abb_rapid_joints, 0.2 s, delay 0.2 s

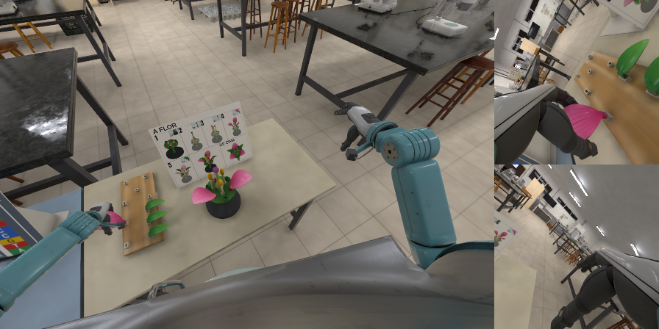R joints -7 27 20 131 20 -62 13, 442 -400 1146, 47 -9 -88, 87 -15 48, 96, tips 15 -12 123, 21 106 124, 4 106 125. L joints 19 46 -46 74 8 -43 52, 448 444 847, -4 24 -97, -98 -19 0, 75, tips 15 -2 124, 21 -91 125, 4 -92 125. Torso joints 488. Base. Head -13 53. Camera 95 -17 1536, 58 -13 -80, -23 -97 0
T_ROB_R: MoveAbsJ [-6.7,26.8,19.6,130.9,19.9,-62.4,13.3], vmax, fine, tool0;
T_ROB_R: g_MoveTo 96.0;
T_ROB_R: Set_thumb [15.0,-12.0,123.1];
T_ROB_R: Set_index [21.2,105.7,124.2];
T_ROB_R: Set_middle [4.0,106.3,125.3];
T_ROB_L: MoveAbsJ [19.1,46.4,-45.8,74.1,8.3,-42.5,51.7], vmax, fine, tool0;
T_ROB_L: g_MoveTo 74.7;
T_ROB_L: Set_thumb [15.0,-1.9,124.5];
T_ROB_L: Set_index [20.9,-91.2,125.4];
T_ROB_L: Set_middle [4.1,-91.9,125.3];
Set_torso [487.9];
Set_base [0.0,0.0,0.0];
Set_head [-13.1,53.4];

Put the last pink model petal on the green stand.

T_ROB_R: Set_index [21.2,105.6,124.3];
T_ROB_L: MoveAbsJ [18.9,46.6,-45.6,73.9,7.9,-42.1,51.9], vmax, fine, tool0;
T_ROB_L: g_MoveTo 72.8;
T_ROB_L: Set_thumb [15.0,-3.8,124.5];
T_ROB_L: Set_index [21.0,-88.6,125.4];
T_ROB_L: Set_middle [4.1,-89.3,125.3];
Set_base [0.2,0.0,0.0];
